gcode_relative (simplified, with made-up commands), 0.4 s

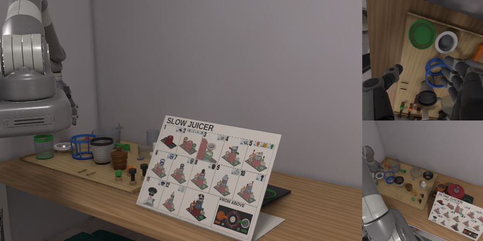R 167 638 163, 0 -1 -100, 70 72 0, 99, tips 0 -62 176, 30 60 178, 0 60 178, -30 60 178. Base. Camera 63 -1300 595, 30 93 -22, 95 -31 -2

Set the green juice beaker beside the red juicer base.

G91 G1 X-52.0 Y45.1 Z-13.5 A0.0 B0.0 C0.0 S99.4
